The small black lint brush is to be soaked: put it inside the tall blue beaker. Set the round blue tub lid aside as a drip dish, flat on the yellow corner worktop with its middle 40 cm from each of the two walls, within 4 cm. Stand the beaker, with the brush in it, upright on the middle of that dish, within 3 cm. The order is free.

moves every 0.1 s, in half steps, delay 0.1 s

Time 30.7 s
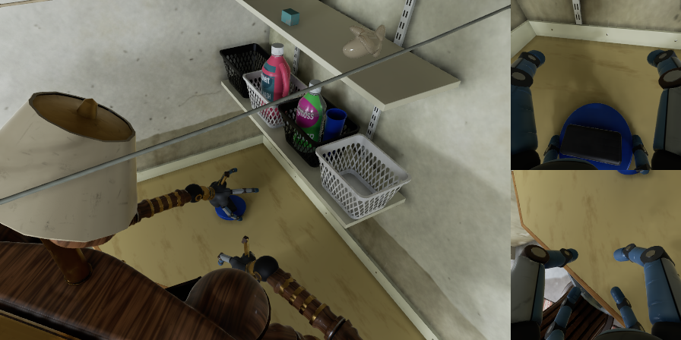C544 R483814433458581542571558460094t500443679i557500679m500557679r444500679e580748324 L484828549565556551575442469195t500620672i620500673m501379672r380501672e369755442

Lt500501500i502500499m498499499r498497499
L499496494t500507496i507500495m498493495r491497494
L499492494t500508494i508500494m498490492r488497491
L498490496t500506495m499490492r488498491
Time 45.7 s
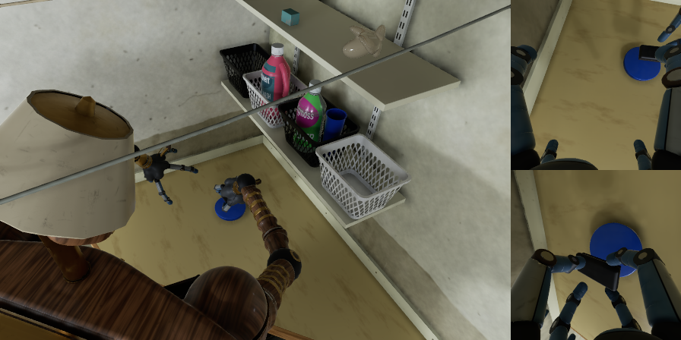C544 R476817535473582550469542415062t500461676i542496677m497543677r464500675e528750400 L409802552546581536589457482195t500629666i629500666m500371666r371500666e319736438

R530428457509480479500
R534416453508476476500
R534412453507476475500
R534410455508474473500
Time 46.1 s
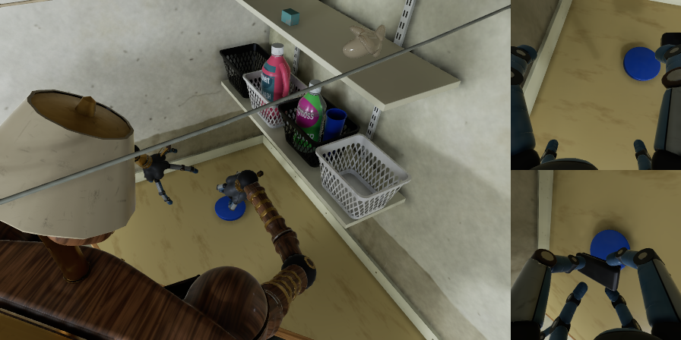C544 R482802527478583552488551415062t500461676i542496677m497543677r464500675e539750394 L409802552546581536589457482195t500629666i629500666m500371666r371500666e319736438

R532410454508474473500
R532406454505474474500
R532404454505474474500
R532404454505474474500
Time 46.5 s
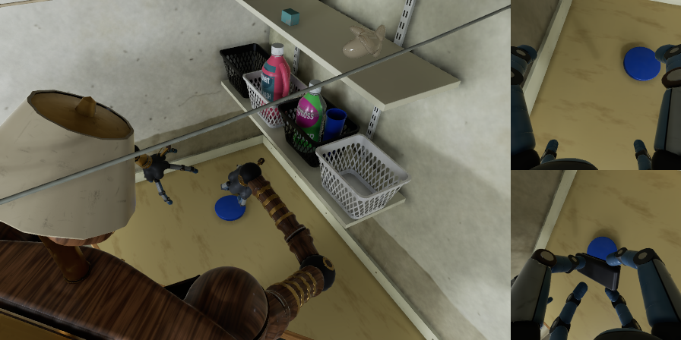C544 R490780516486583554519556419062t500461676i542496677m497543677r464500675e555740389 L409802552546581536589457482195t500629666i629500666m500371666r371500666e319736438

R530404455503476472500
R528402456503476472500
R527402458503476472500
R527400458503476472500
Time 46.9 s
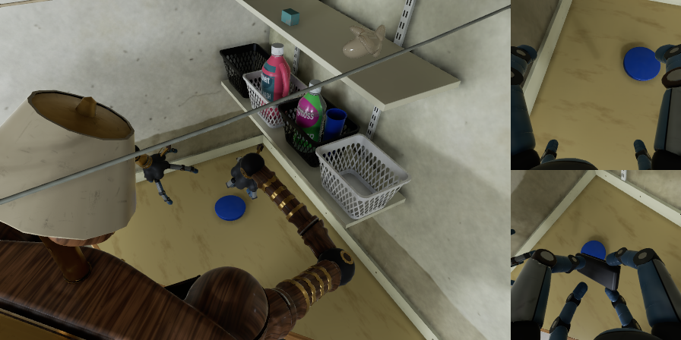C544 R496761508493582556542554427062t500461676i542496677m496543677r464500675e563730388 L409802552546581536589457482195t500629666i629500666m500371666r371500666e319736438

R527400458502476471500
R529400459502476471500
R526398459501476473500
R525398461501478473500
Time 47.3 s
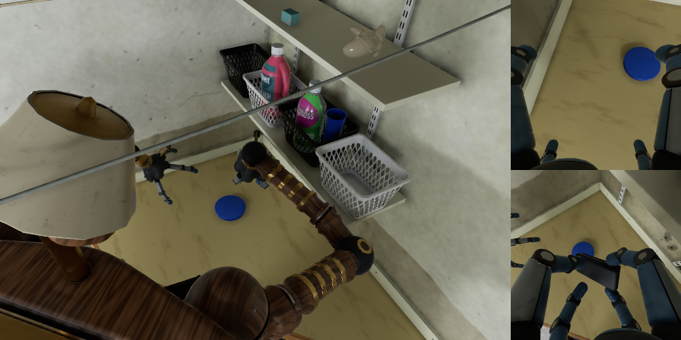C544 R503737498501581558568542440062t500461676i542496677m496543677r464500675e574709387 L409802552546581536589457482195t500629666i629500666m500371666r371500666e319736438

R525398461502478471500e522418497
R526398462500478470500e518418496
R528398463500478470500e514416495
R527396465500480470500
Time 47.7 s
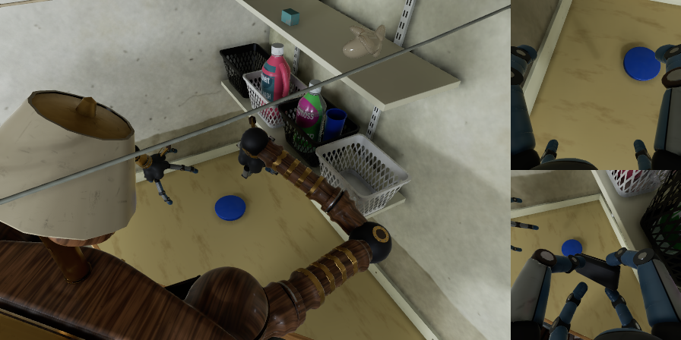C544 R508718491508580560583528451062t500461676i542496677m496543677r464500675e578695386 L409802552546581536589457482195t500629666i629500666m500371666r371500666e319736438

R529398465501480468500
R531400466500480467500
R533402467500482467500
R535406471500484467500
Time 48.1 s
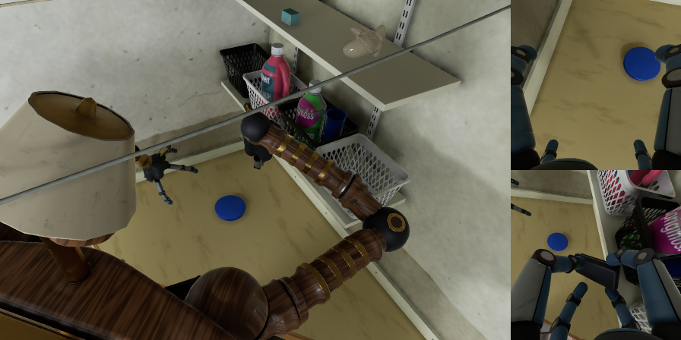C544 R514696484518576563594507466062t500461676i542496677m496543677r464500675e582675381 L409802552546581536589457482195t500629666i629500666m500371666r371500666e319736438

R539410472501486466500e504432475
R544416476503488467500
R548422476501488466500
R554428478502490464500
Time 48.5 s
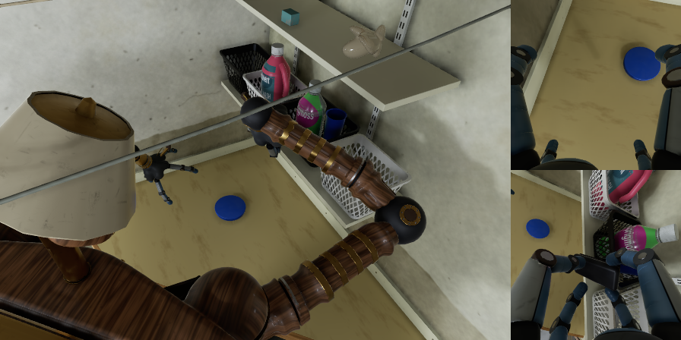C544 R523676478529569566596482477062t500461676i542496677m496543677r464500675e584659374 L409802552546581536589457482195t500629666i629500666m500371666r371500666e319736438

R560434480502492464500
R569444485502494464500
R577456488505496464500
R582470492507498465500e516490452
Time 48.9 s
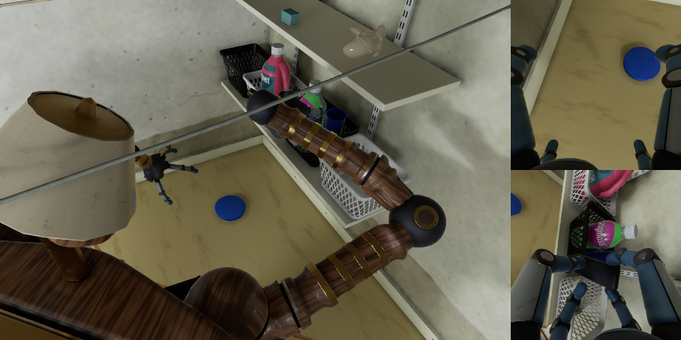C544 R539660475544557569587453483062t500461676i542496677m496543677r464500675e586645359 L409802552546581536589457482195t500629666i629500666m500371666r371500666e319736438

R582480495507500468500
R567492498507502478500
R545498497505502486500
R522500497503500492500 L500498497
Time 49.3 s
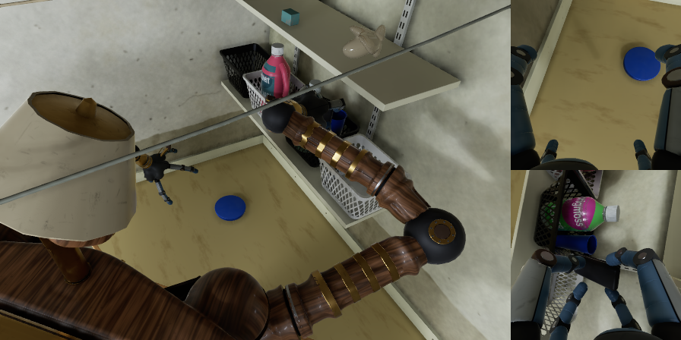C544 R554656475554545571576438481062t500461676i542496677m496543677r464500675e589644352 L409802552546581536589457482195t500629666i629500666m500371666r371500666e320736439

hold
hold
hold
hold
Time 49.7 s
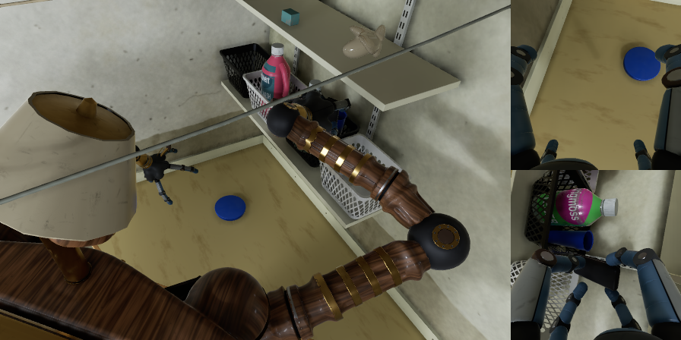C544 R557656475555542572574436481062t500461676i542496677m496543677r464500675e590645350 L409802552546581536589457482195t500629666i629500666m500371666r371500666e319736438

hold
hold
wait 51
R505498514502500497500
R509496534506500495500
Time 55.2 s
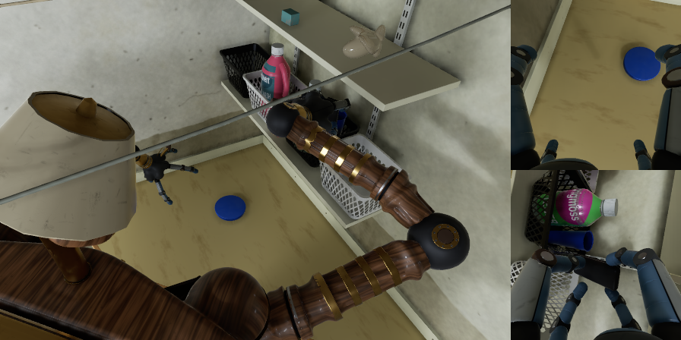C544 R557656475555542572574435480062t500461676i542496677m496543677r464500675e590645350 L409802552546581536589457482195t500629666i629500666m500371666r371500666e319736438

R513494555509500494500
R516494568510500493500
R518498562508500493500e491516541
R519502547505500496500e493520535
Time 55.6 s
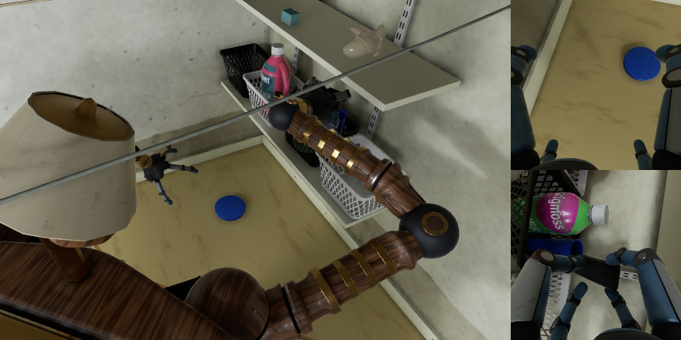C544 R560655489558535574571433476062t500461676i542496677m496542677r464500675e588645357 L409802552546581536589457482195t500629666i629500666m500371666r371500666e320736439

R522504537503498500500
R524508528499498502500
R521512519495500504500
R513514513495500504500
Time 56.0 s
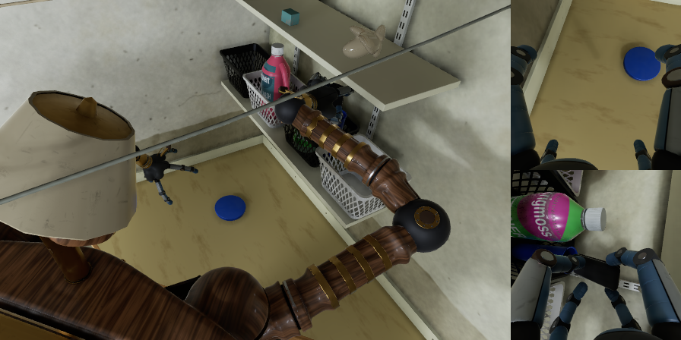C544 R565657498557535574571434477062t500461676i542496677m496542677r464500675e587648362 L409802552546581536589457482195t500629666i629500666m500371666r371500666e319736438

R508516509495498504500
R506518505494498505500
R506520502494500505500
R506522499492500507500
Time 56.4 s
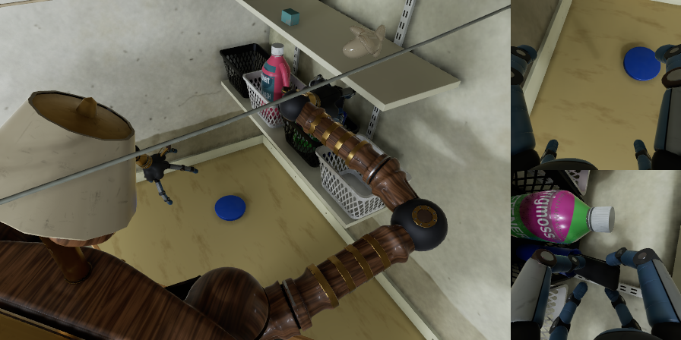C544 R567662500556542572574435481062t500461676i542496677m496542677r464500675e586650364 L409802552546581536589457482195t500629666i629500666m500371666r371500666e319736438

R504526498492500507500
R502530497492500507500
R501532496494500505500
R501530496494500505500
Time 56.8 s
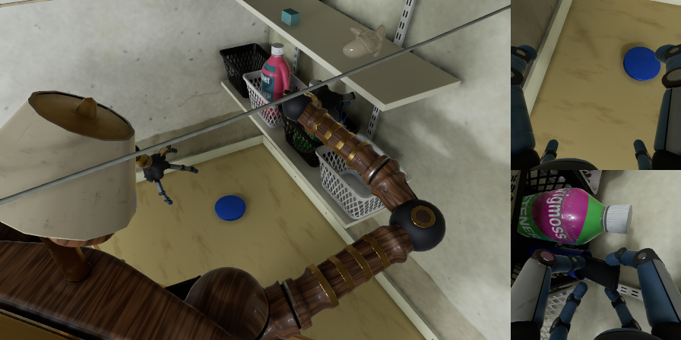C544 R567669500553548569577438484062t500461676i542496677m496542677r464500675e587652365 L409802552546581536589457482195t500629666i629500666m500371666r371500666e319736438

R500532497
R501530498498500503500
R502526497498500503500
R502522497
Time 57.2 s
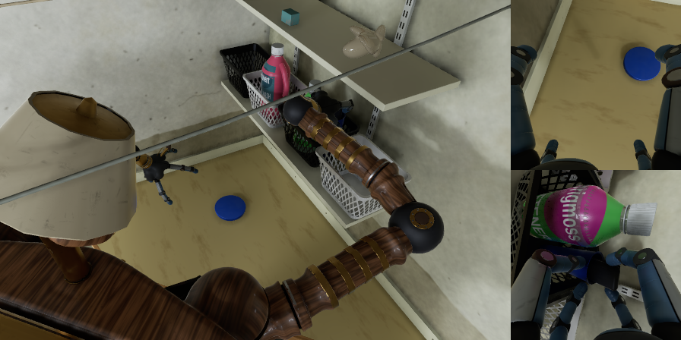C544 R567676501552551568578439486062t500461676i542496677m496542677r464500675e587654365 L409802552546581536589457482195t500629666i629500666m500371666r371500666e319736438

R501512496499500502500
hold
hold
hold
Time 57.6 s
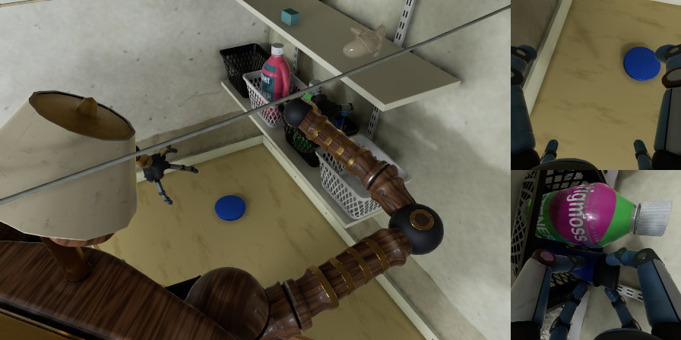C544 R567678501552552568579440486062t500461676i542496677m496542677r464500675e587655365 L409802552546581536589457482195t500629666i629500666m500371666r371500666e319736438

hold
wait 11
Ri495504499m504494499
Rt500496501i499504500m504498500r496500501
Rt500491502i505504501m504505501r489500503
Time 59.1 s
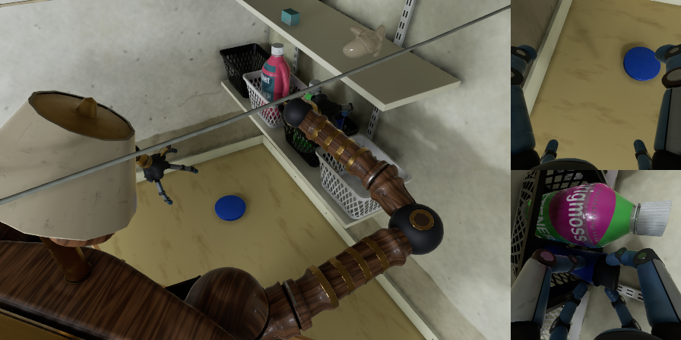C544 R567678501552552568579440486062t500461676i542496677m496543677r464500675e587655365 L409802552546581536589457482195t500629666i629500666m500371666r371500666e319736438

Rt500488503i509504502m504509502r486500504
Ri509503502m503508502r489500503
Ri507502501m502506501
Ri502501500m500502500r497500500
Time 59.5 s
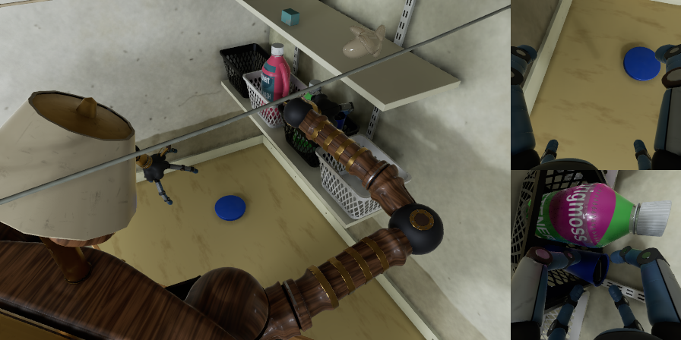C544 R567678501552552568579440486083t500449679i552500679m500552679r450500679e587655365 L409802552546581536589457482195t500629666i629500666m500371666r371500666e319736438

hold
Ri499500500
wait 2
R493490487t500497500i503500500m500502500r497500500e498502506
R485480476m500503500e498498503
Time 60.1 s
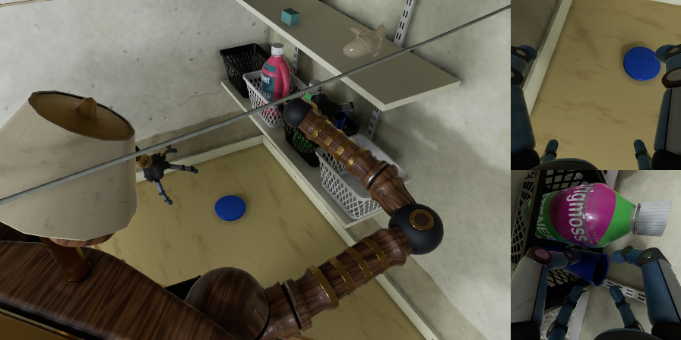C544 R567678500552552568579440486084t500449679i552500679m500552679r448500679e587655365 L409802552546581536589457482195t500629666i629500666m500371666r371500666e319736438

R480476467
R478472463t500498500m500502500r498500500
R486472456501496498500t500493500i507500500m500507500r493500500
R499478449501490498500t500488500i512500500m500512500r488500500
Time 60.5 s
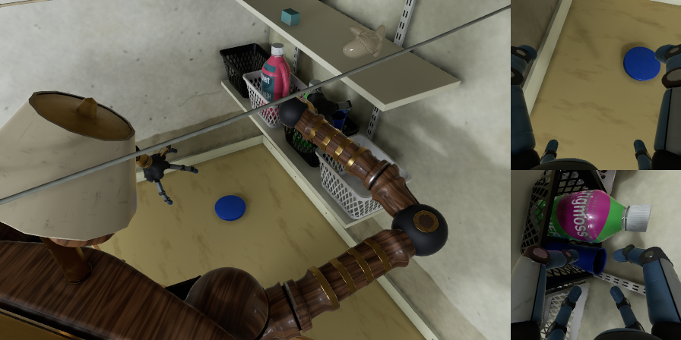C544 R562672492551552569578439487094t500443679i556500679m500556679r444500679e588652361 L409802552546581536589457482195t500629666i629500666m500371666r371500666e319736438

R523484434501480498500t500484500i516500500m500516500r484500500
R541490423503472500500
R548492421506468499500e543560377 L504496495
R544494426506466499500
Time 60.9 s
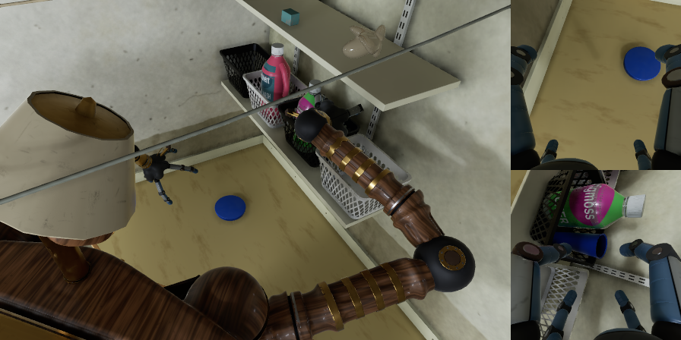C544 R567669480540550577579438499123t500428679i571500679m500571679r429500679e595655344 L409802552546581536589457482195t500629666i629500666m500371666r371500666e319736438

R537496435506464499500
R528496446507464498500
R521498456510466497500
R515498467511466498500
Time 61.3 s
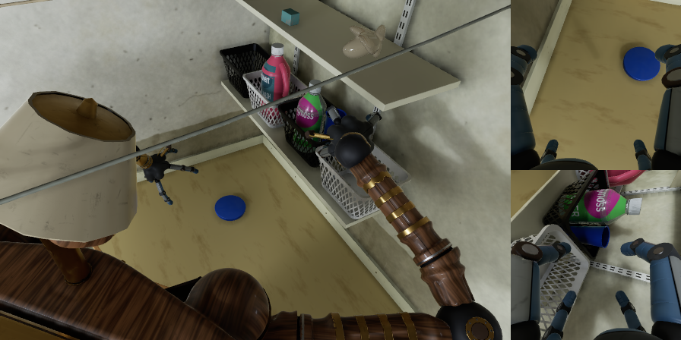C544 R574668467520545587575436516125t500428679i572500679m500572679r428500679e600669317 L410802551546581536589457482195t500629666i629500666m500371666r371500666e320736438

R513500477512466501500
R508500489514466501500
R508500506517468501500
R507500523519470502500
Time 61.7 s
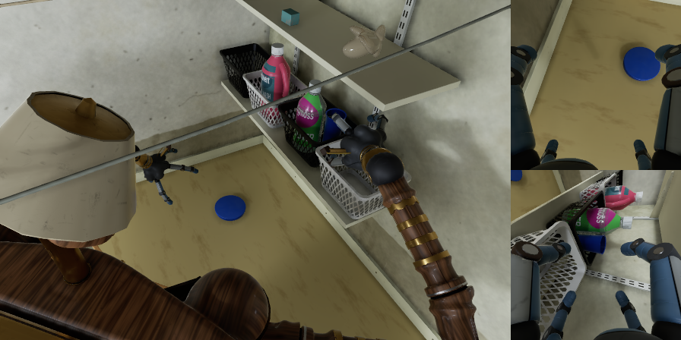C544 R575668463497537593569434528125t500428679i572500679m500572679r428500679e600682305 L410802552546581536589457482195t500629666i629500666m500371666r371500666e320736439

R511496541520474503500
R517492551519480505500
R516490545515488504500
R513490530513494503500
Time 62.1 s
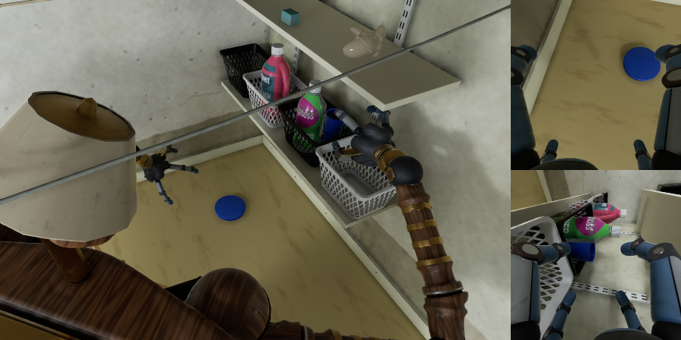C544 R579667474479522595565431531125t500428679i572500679m500572679r428500679e599698314 L410802552546581536589457482195t500629666i629500666m500371666r371500666e320736439

R504492511
hold
R496498495500500500500
hold
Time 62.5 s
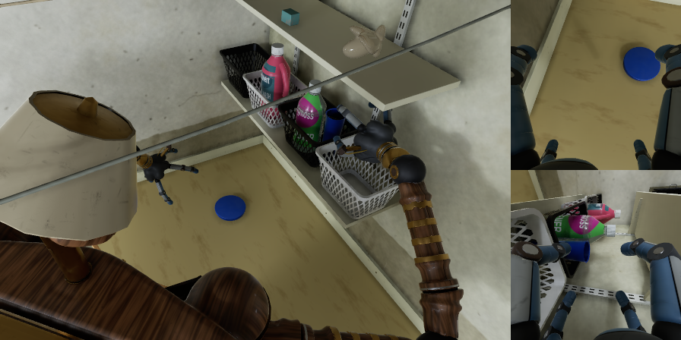C544 R579666476477519595565430530125t500428679i572500679m500572679r428500679e599701316 L410802551546581536589457482195t500629666i629500666m500371666r371500666e320736438

hold
hold
hold
R497496498
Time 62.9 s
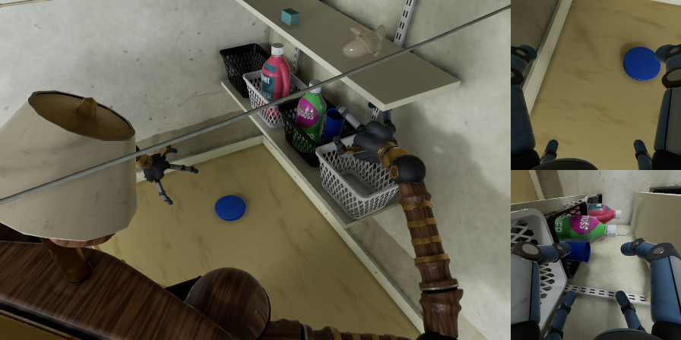C544 R579666476477519595566431530125t500428679i572500679m500572679r428500679e599701316 L409802552546581536589457482195t500629666i629500666m500371666r371500666e320736438

hold
hold
hold
R493502515
R489506534
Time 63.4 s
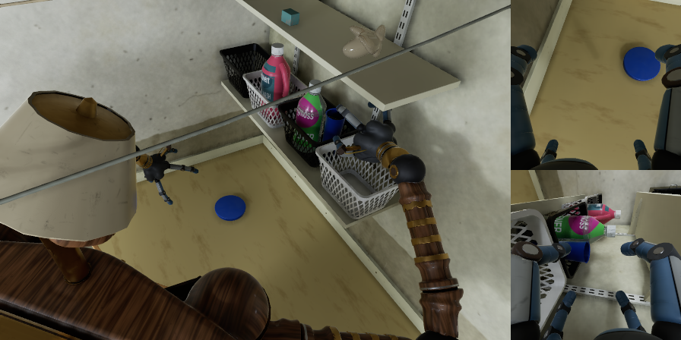C544 R579666477477519595566430530125t500428679i572500679m500572679r428500679e599700317 L410802552546581536589457482195t500629666i629500666m500371666r371500666e320736439

R486510552
R482510559
R483510562
R482512559
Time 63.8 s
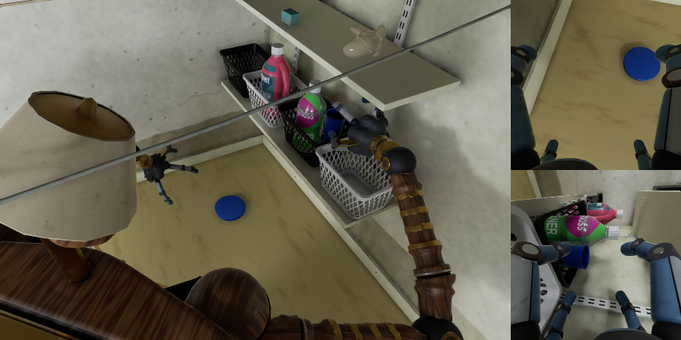C544 R576668489477520595565431530125t500428679i572500679m500572679r428500679e599699329 L410802552546581536589457482195t500629666i629500666m500371666r371500666e320736439

R485510549
R488504536
R491502528
R492504527
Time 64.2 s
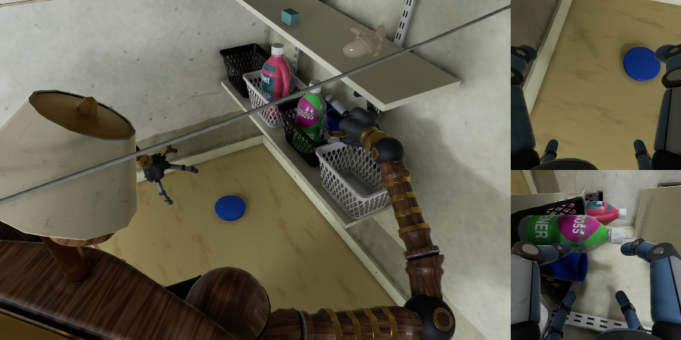C544 R573670500477520595565430530125t500428679i572500679m500572679r428500679e598698337 L410802552546581536589457482195t500629666i629500666m500371666r371500666e319736438

R491504526
R492504524
R494502521
R495500516
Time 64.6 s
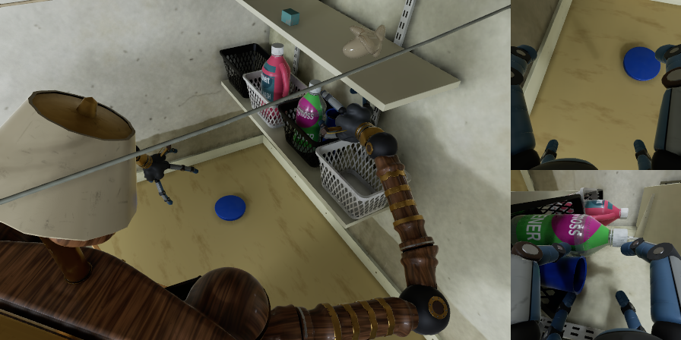C544 R572672506477520595565431530125t500428679i572500679m500572679r428500679e598697342 L409802552546581536589457482195t500629666i629500666m500371666r371500666e319736438

R495500506
hold
hold
Rt500503500i497500500m500497500r503500500
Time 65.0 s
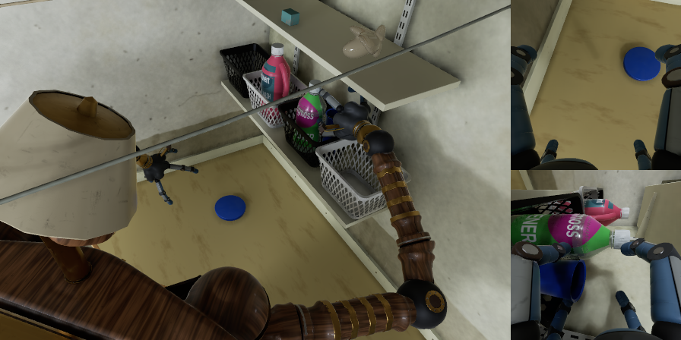C544 R571672509477519595565430530125t500428679i572500679m500572679r428500679e597697344 L409802552546581536589457482195t500629666i629500666m500371666r371500666e319736438

R500498497t500508500i492500500m500492500r508500500
Rt500512500i488500500m500488500r512500500
Rt500512500i488500500m500488500r512500500
Rt500512500i488500500m500488500r512500500
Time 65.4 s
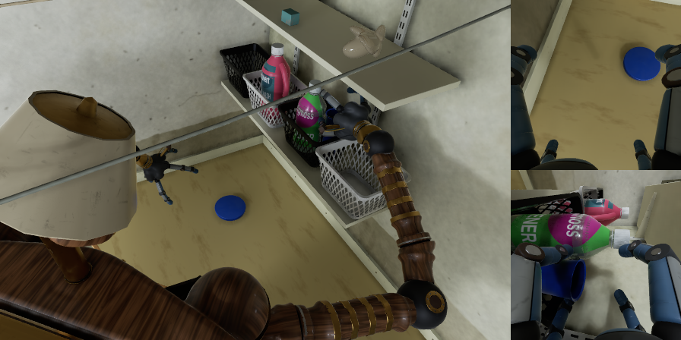C544 R571672509477519595565430530107t500437679i563500679m500563679r437500679e597697344 L409802552546581536589457482195t500629666i629500666m500371666r371500666e319736438

Rt500512500i488500500m500488500r512500500
Rt500502499i498500499m500498499r503499499
Rt500503498i497500498m500497498r508497497
Rt500506497i494500497m500494497r512495496
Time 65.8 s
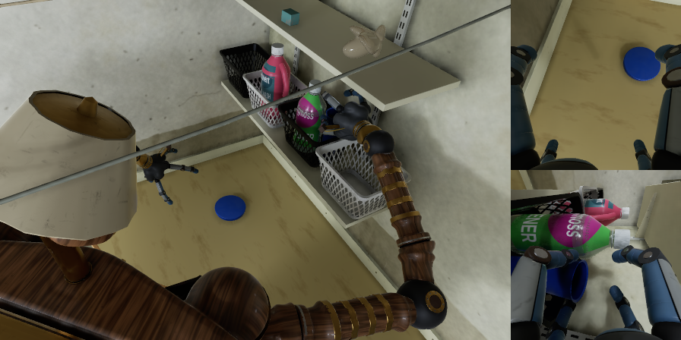C544 R571672509477519595565431530089t500444680i552500679m500553679r442503680e597697344 L410802552546581536589457482195t500629666i629500666m500371666r371500666e319736438

Rr511497497
Rt500510498i492500499m500493499r513496498
Rr512495498
Ri497500500r512493498
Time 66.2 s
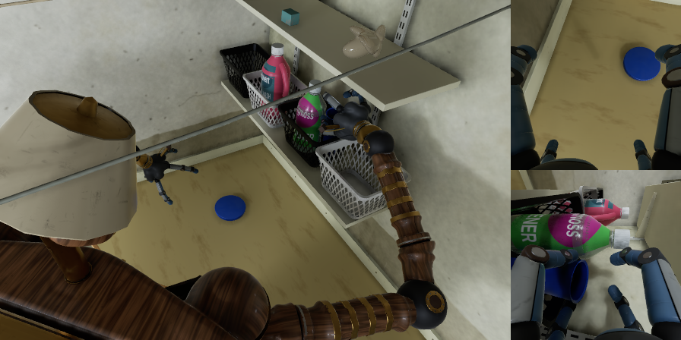C544 R571672508477519595565430530083t500444678i546500676m500547676r444504678e597697344 L409802552546581536589457482195t500629666i629500666m500371666r371500666e319736438

hold
hold
R496486495504500498500
R496474492507500498500
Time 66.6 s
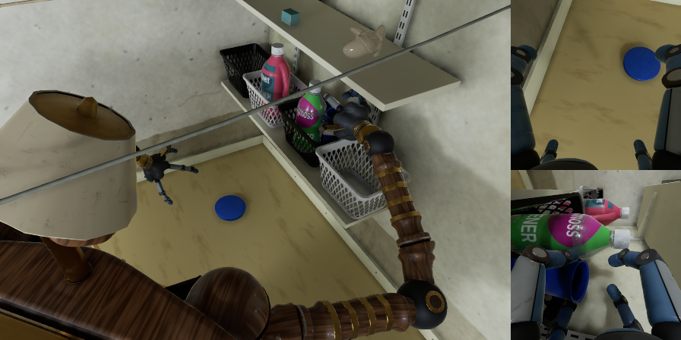C544 R571672508477519596565430529080t500445678i543500676m500544676r445504678e597697344 L409802552546581536589457482195t500629666i629500666m500371666r371500666e319736438

R496466492507500498500r511491498
R496464492508500496500
R494462491508498496500
R494464491508498496500
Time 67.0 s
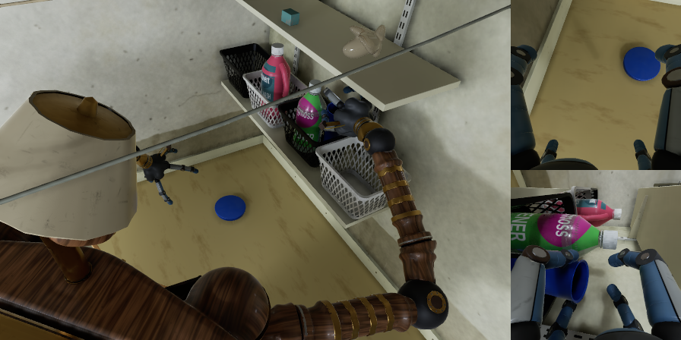C544 R571665508478515596564428526080t500445678i543500676m500544676r444504678e597696343 L409802552546581536589457482195t500629666i629500666m500371666r371500666e319736438

R494468491508500496500
R496474492507500498500
R496484495
R498492496503500500500r512490497
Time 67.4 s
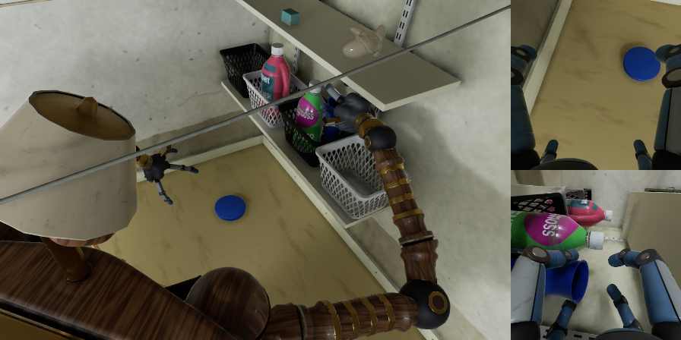C544 R570659506477510597562425522080t500445678i543500676m500544676r444504678e598695343 L409802552546581536589457482195t500629666i629500666m500371666r371500666e319736438

hold
hold
R489496492502500494500
R477492487503500487500
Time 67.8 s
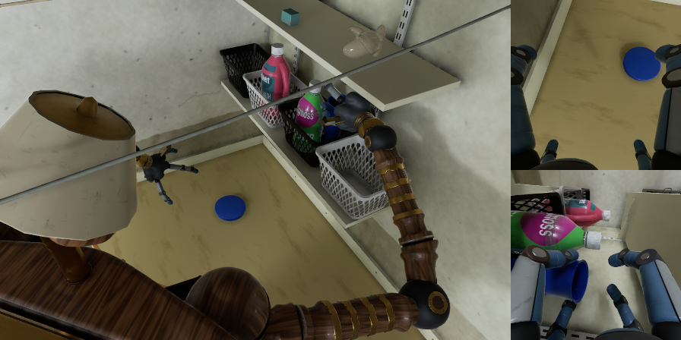C544 R570658506477509597562424522080t500445679i543500676m500544676r444503678e598695343 L410802552546581536589457482195t500629666i629500666m500371666r371500666e319736438

R462486481504500478500
R449484474507500470500
R440482470510500467500
R435482470508500466500
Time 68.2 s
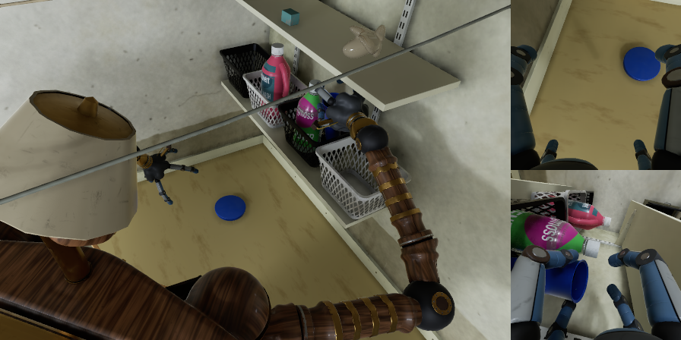C544 R561655502480509597546413518080t500445679i543500676m500544676r444503678e599691340 L409802552546581536589457482195t500629666i629500666m500371666r371500666e319736438

R431482472508498466500
R429484471510498467500
R427486470510498470500
R429486468509498472500
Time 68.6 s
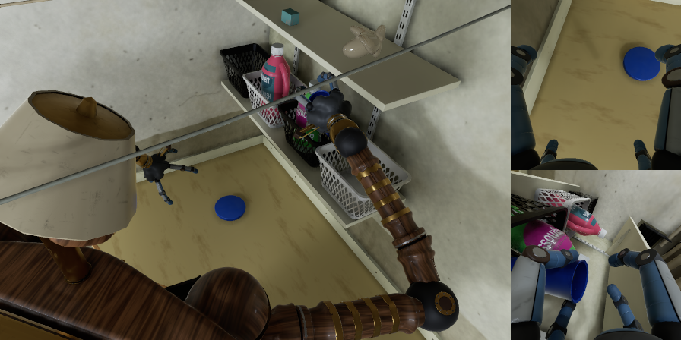C544 R545652496481507598522403511080t500445679i543500676m500544676r444503678e599689340 L409802552546581536589457482195t500629666i629500666m500371666r371500666e320736438

R429486468507498475500
R429488468506500479500
R427488470506500479500
R427488470506500479500
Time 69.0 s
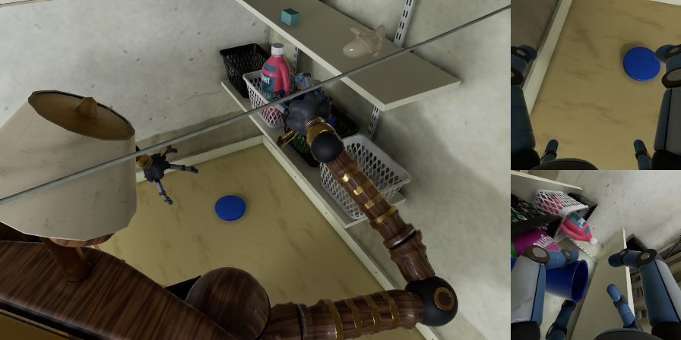C544 R530649490482506598503400506080t500445679i543500676m500544676r444503678e598687343 L409802552546581536589457482195t500629666i629500666m500371666r371500666e320736438

R427486470503500480500
R427484470503500480500
R427484470503500480500
R426486471502500481500
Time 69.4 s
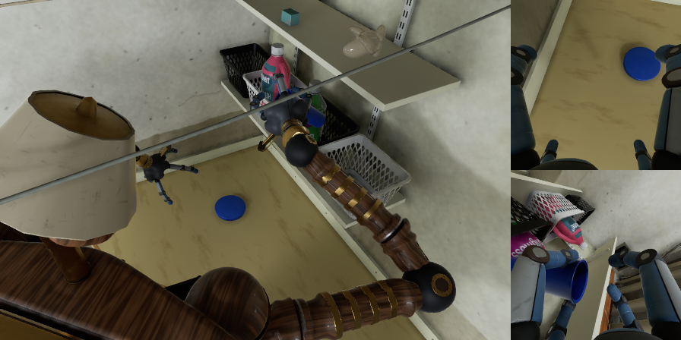C544 R513647484483506598487401503080t500445679i543500676m500544676r443502678e597679350 L409802552546581536589457482195t500629666i629500666m500371666r371500666e320736438

R419500478496494495500e483482552
R411520488492486511500e480512560
R423548502487484520500
R442572514485484523500
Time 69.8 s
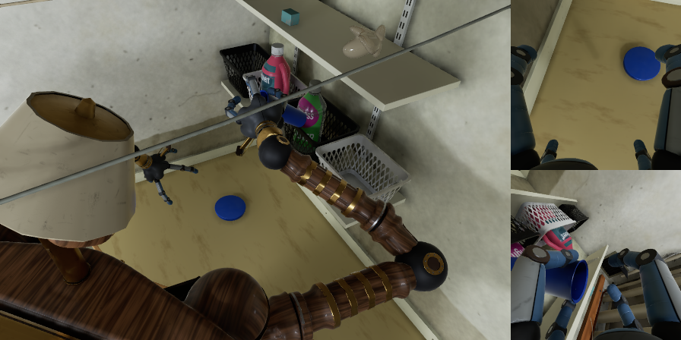C544 R497648480479508597486401505080t500445679i543500676m500544676r443502678e594677358 L409802552546581536589457482195t500629666i629500666m500371666r371500666e320736438

R461586521486486525500
R481592525487488523500
R490596530487490520500
R496596532487494517500
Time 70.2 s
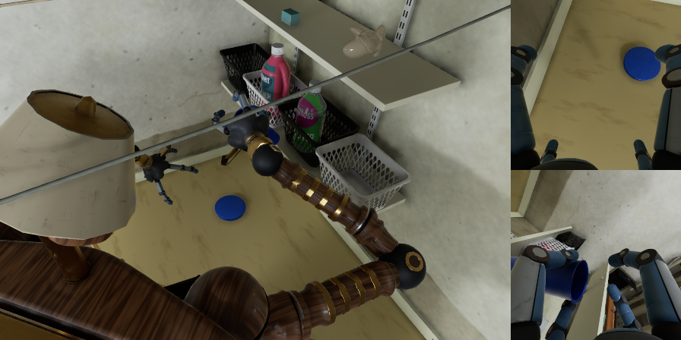C544 R487669487466515593505402517080t500445679i543500676m500544676r443502678e590699365 L409802552546581536589457482195t500629666i629500666m500371666r371500666e320736438

R498594536488496516500
R498594539489496514500
R500594540489498514500
R500592540491500516500
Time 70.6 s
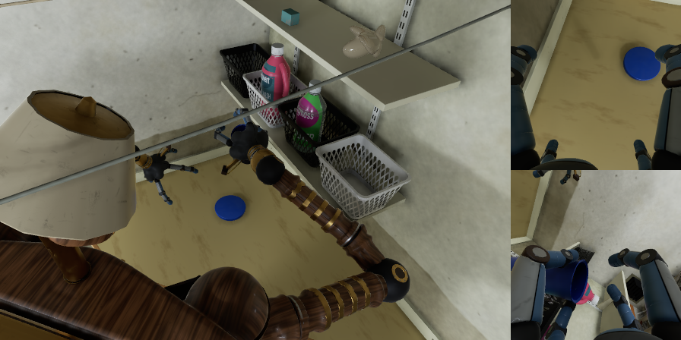C544 R485688495461518590515404525080t500445679i543500676m500544676r443502678e587711366 L409802552546581536589457482195t500629666i629500666m500371666r371500666e319736438

R500592540491500516500
R498592542490500513500
R498592542490502513500
R497590543490502513500
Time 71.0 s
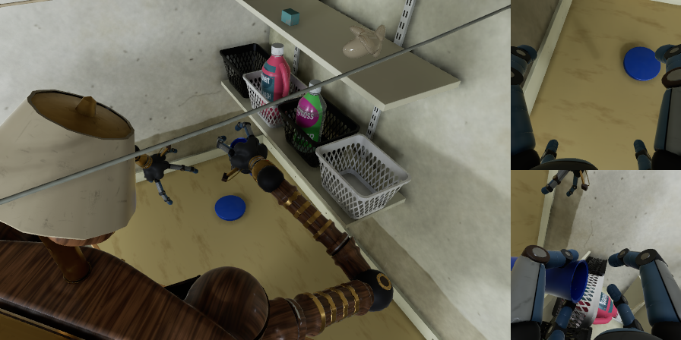C544 R485710505458520589526409533080t500445679i543500676m500544676r443502678e581726367 L409802552546581536589457482195t500629666i629500666m500371666r371500666e319736438

R494590544490502513500
R493590545490502513500
R490590546492502511500
R490588546492502511500
